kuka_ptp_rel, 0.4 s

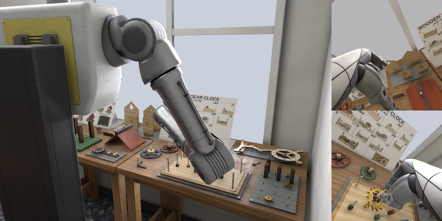R joints 0 32 -36 126 -10 -87 65, 477 -263 145, 4 -1 -100, 93 -37 4, 1, tips 17 38 134, 17 62 135, 7 48 68, -11 47 60. L joints 79 66 -88 123 47 -65 87, 649 203 370, 0 0 -100, -100 0 0, 104, tips 9 10 133, 25 -112 135, 6 -113 135, -11 -113 131. Torso joints 911. Base. Camera -565 -525 607, 90 32 -29, 33 -94 -2

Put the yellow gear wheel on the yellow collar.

R: PTP_REL {A1 0.15, A2 0.01, A3 -0.67, A4 0.00, A5 -0.36, A6 -0.65, A7 0.74}
R: GRIP(0.2)
L: PTP_REL {A1 0.00, A2 0.10, A3 0.02, A4 0.08, A5 0.01, A6 0.02, A7 -0.01}
